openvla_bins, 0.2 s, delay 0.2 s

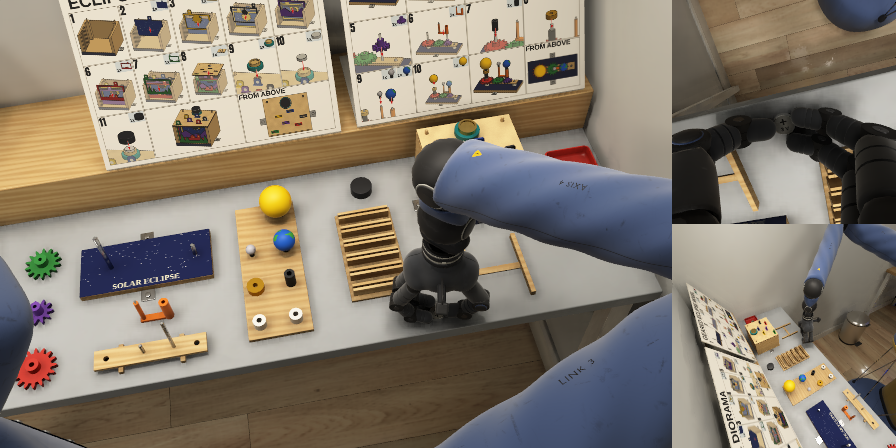R 164 144 1226, 6 59 81, -99 -7 13, 12, tips 0 -20 159, 15 16 160, -15 14 160. Base. Camera 1096, -6 -58 -81

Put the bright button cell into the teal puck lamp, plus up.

127 116 110 128 128 128 0 128 128 128 128 128 128 128 128 128 128 128 128
